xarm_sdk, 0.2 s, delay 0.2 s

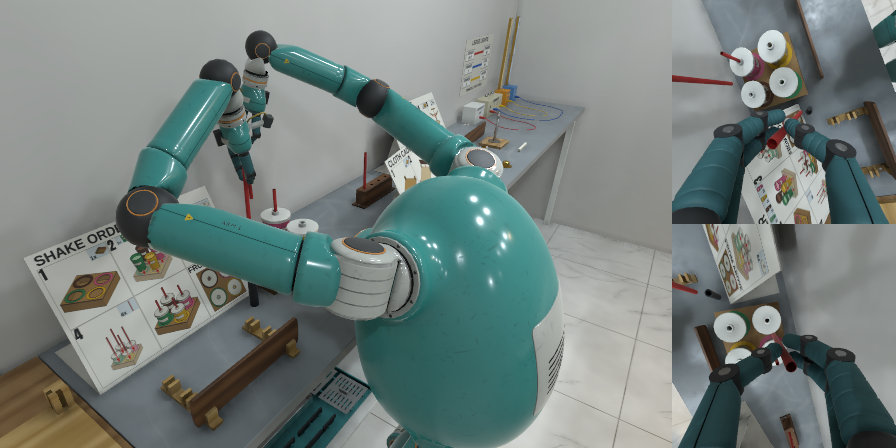R 583 -61 361, 24 13 -96, 95 -21 21, 2, tips 0 -11 146, 12 7 145, -12 10 146. L 446 61 341, 14 -31 -94, -86 44 -27, 1, tips 0 9 146, 12 -7 146, -12 -11 148. Base. Camera -253 699 722, 51 -71 -48, -81 -58 0
right.set_servo_cartesian([582.9, -61.1, 360.5, 167.8, -10.3, 79.6])
right.set_gripper_position(14)
right.move_thumb(0.0, -10.6, 145.7)
right.move_index(11.5, 6.7, 145.3)
right.move_middle(-11.5, 10.5, 146.4)
left.set_servo_cartesian([446.1, 60.7, 341.4, -163.8, -11.9, -120.7])
left.set_gripper_position(4)
left.move_thumb(0.0, 9.0, 145.9)
left.move_index(11.5, -6.7, 146.0)
left.move_middle(-11.5, -10.7, 147.8)
base.move(0.0, 0.0, 0.0)

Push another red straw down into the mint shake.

right.set_servo_cartesian([585.2, -34.7, 318.7, 167.8, -10.4, 79.8])
right.set_gripper_position(0)
right.move_thumb(0.0, -8.8, 145.1)
right.move_index(11.5, 6.8, 145.3)
right.move_middle(-11.5, 7.4, 145.4)
left.set_servo_cartesian([446.2, 60.5, 341.9, -163.9, -12.0, -120.6])
left.set_gripper_position(0)
left.move_thumb(0.0, 5.1, 144.4)
left.move_index(11.5, -6.6, 145.9)
left.move_middle(-11.5, -5.7, 146.1)
base.move(0.1, -0.1, 0.0)
